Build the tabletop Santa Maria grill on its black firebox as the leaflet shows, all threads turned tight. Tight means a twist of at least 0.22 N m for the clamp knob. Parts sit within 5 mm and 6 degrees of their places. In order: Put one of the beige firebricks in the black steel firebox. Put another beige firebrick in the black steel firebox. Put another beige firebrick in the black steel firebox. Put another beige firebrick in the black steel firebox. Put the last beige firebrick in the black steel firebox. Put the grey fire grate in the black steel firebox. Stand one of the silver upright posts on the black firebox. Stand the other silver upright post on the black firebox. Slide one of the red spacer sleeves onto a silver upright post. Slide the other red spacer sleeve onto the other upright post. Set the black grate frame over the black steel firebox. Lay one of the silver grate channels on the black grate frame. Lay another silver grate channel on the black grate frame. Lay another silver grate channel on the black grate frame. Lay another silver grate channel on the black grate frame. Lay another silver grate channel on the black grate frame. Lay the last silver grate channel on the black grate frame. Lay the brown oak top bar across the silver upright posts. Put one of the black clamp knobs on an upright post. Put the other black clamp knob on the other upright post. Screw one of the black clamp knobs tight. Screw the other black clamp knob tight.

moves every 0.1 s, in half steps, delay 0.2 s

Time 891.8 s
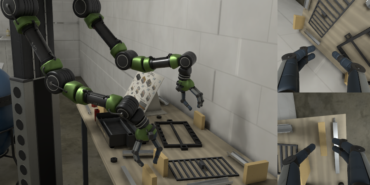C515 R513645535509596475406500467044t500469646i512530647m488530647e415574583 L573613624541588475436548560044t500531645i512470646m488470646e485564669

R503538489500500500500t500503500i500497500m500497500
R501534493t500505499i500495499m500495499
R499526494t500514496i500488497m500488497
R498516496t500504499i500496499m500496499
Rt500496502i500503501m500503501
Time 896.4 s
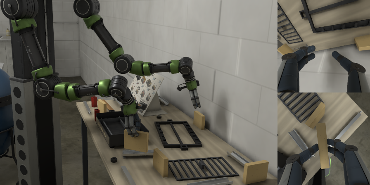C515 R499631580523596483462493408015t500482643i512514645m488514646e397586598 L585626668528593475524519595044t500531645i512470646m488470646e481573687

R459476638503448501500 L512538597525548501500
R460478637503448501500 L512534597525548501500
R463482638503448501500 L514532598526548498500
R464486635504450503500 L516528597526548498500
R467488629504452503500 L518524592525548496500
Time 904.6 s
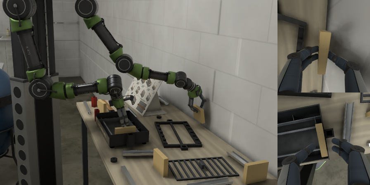C515 R484639633526597503520498402043t500469645i512529647m488529647e386589608 L595644710528596509592471528016t500514642i512481646m488481646e479575700

R556500426503552496500 L376458420499496503500
R564502415501552497500 L373466419
R571504405501550497500 L372472417500496504500
R574504399501550497500 L372476417
R576506394501550497500 L372480417500496504500
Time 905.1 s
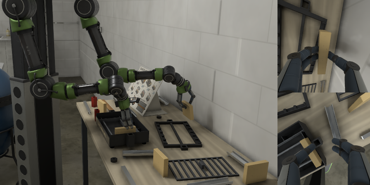C515 R494638621527596495486499401043t500469645i512530647m488530647e389588607 L574635696526596509592472529016t500514642i512481646m488481646e457586697

R577506391499552498500 L372482417
R575506392500552500500 L371484420
R572504395500552500500 L369484421t500477489
R568504400501550497500 L369482421498498501500
R563506407499550498500 L370482423
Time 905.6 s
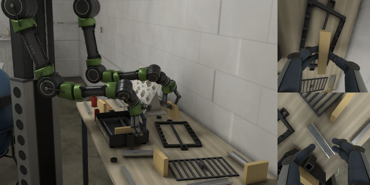C515 R509640601524596487454499411043t500469645i512530647m488530647e401584603 L550631680524597510592474530016t500514642i512481646m488481646e438590697

R557506414499550498500 L370480423
R553508423500550500500 L371480424
R545508434500550500500 L376482429
R539510444502550499500 L388482436
R529510456500548500500 L411486449
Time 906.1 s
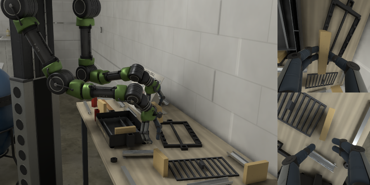C515 R521642583518596480427500431043t500469645i512530647m488530647e413578598 L526628665524597509592475531016t500515642i512481646m488481646e425590702

R522512468500544500500 L435488461497500499500
R512510480500534500500 L460492478
R506508490500524500500
R500504496499514498500
R499500498499508498500 L495496498
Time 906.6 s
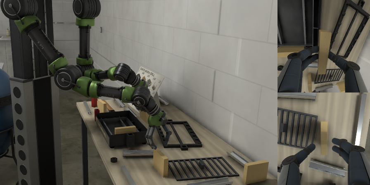C515 R527644574511597477410499457043t500469645i512530647m488530647e422573596 L509626656524597509592475531016t500515642i512481646m488481646e421590707

hold
hold
hold
hold
hold
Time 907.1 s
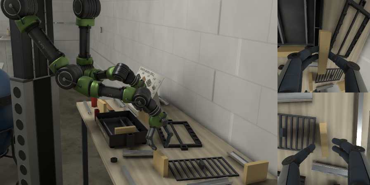C515 R528645574510597476407500463043t500469645i512530647m488530647e422572597 L508626655524597508592475531016t500515642i512481646m488481646e420590708

hold
hold
L497498499
hold
Lt500477489i500527486m500527486
hold
L498496501
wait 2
L496496502499500503500
